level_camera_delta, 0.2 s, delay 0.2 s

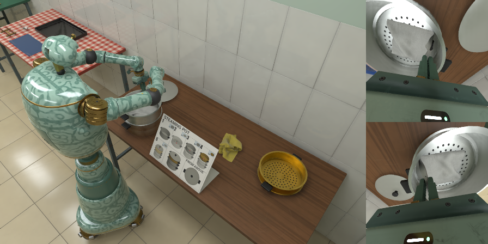R -204 1234 1424, -17 98 10, -63 -3 -77, 8. L -278 1235 1491, 13 98 -15, 63 3 78, 2. Base. Camera 1462, -1 72 69, 100 1 0

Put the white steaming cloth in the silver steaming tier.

R468529467500499500498 L469530466500499500498 B500500500
